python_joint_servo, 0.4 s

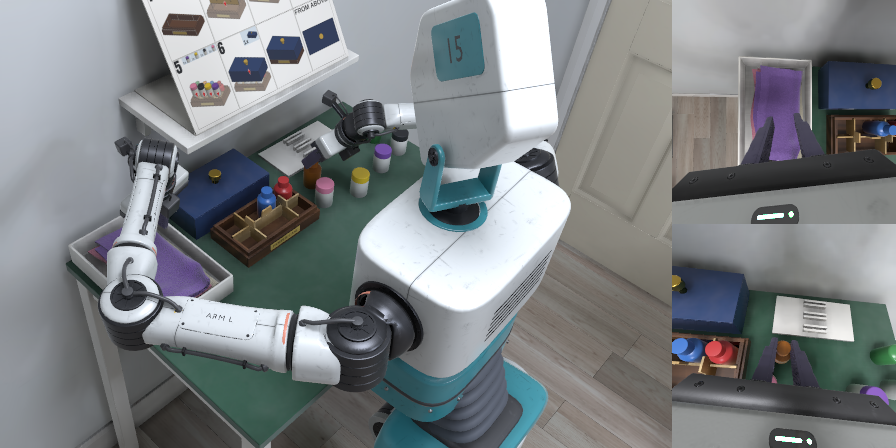R joints 62 58 -72 110 -136 70 -119, 572 -292 75, 58 -6 -81, -10 -99 0, 24. L joints 87 34 -83 85 78 -79 -122, 602 150 142, 30 -12 -95, 10 -98 15, 37. Torso joints 327. Base. Camera -263 754 1194, 41 -58 -70, -76 -64 8
right.servo_j([1.089, 1.010, -1.257, 1.918, -2.378, 1.224, -2.069])
right.gripper.move(0.024)
left.servo_j([1.516, 0.592, -1.442, 1.475, 1.354, -1.375, -2.131])
left.gripper.move(0.037)
torso.move(0.327)
base.move(0.000, 0.000, 0.000)

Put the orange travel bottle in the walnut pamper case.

right.servo_j([1.124, 1.013, -1.239, 1.930, -2.335, 1.265, -2.088])
right.gripper.move(0.017)
left.servo_j([1.516, 0.592, -1.442, 1.477, 1.354, -1.375, -2.131])
